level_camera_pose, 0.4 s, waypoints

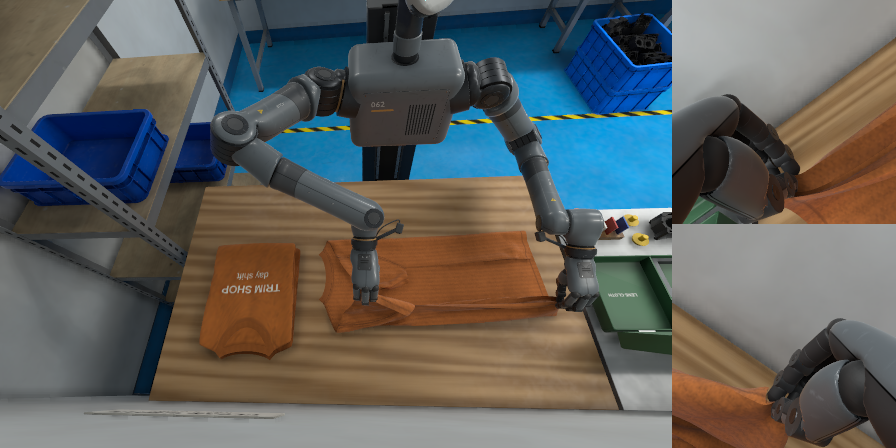R 26 804 223, -2 96 -30, -7 -30 -95, 0, tips 16 44 121, 24 55 124, 6 57 124, -13 50 121. L 547 875 214, -1 96 -29, 1 29 96, 0, tips 18 -45 120, 24 -58 125, 6 -57 124, -13 -51 121. Base. Camera 957, -7 87 48, 100 8 0
R507701306498596470493470405000t500500500i500500500m500500500r500500500 L637719304499596471501529596000t500500500i500500500m500500500r500500500 B500500500

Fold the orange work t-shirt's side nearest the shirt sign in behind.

R507703315498596470493470405000t506532481i498478488m500489495r500501500 L637720307498595468501532595000t505471483i498525488m500512494r500499500
